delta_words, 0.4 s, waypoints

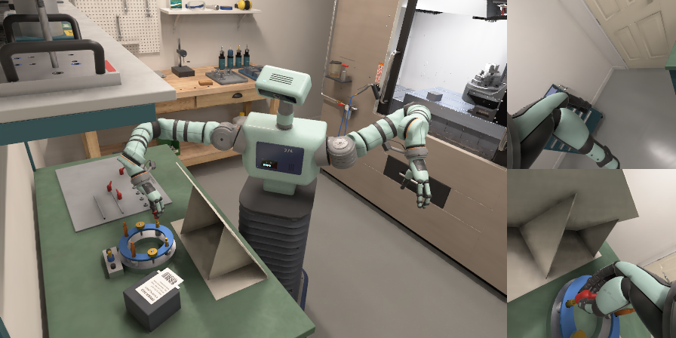R -307 755 976, 0 100 1, 73 0 -68, 12, tips 13 27 104, 20 52 105, 5 52 105. L 514 578 876, 0 100 0, -19 0 98, 81, tips 13 10 103, 18 -89 104, 3 -90 105. Base. Camera 882, 2 50 87, 100 -5 0

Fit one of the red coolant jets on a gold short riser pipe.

R right 2 down 4 near 3 tipaway 0 close 12t501512497i499494498m499494498 L right 0 B500500500
